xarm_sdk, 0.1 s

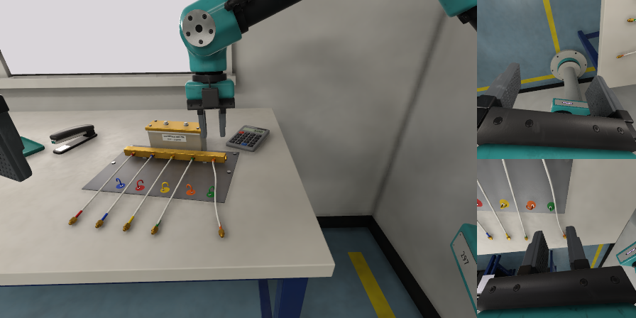R 704 -104 1015, -7 12 -99, -88 -47 1, 28. L 684 310 1146, 0 0 -100, 0 -100 0, 94. Camera 460 339 1243, 33 -79 -51, -92 -38 -1
right.set_servo_cartesian([704.2, -104.5, 1015.1, 179.6, 8.1, -61.9])
right.set_gripper_position(257)
left.set_servo_cartesian([684.4, 309.6, 1145.9, 180.0, 0.0, -0.1])
left.set_gripper_position(850)

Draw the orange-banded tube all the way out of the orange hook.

finish()
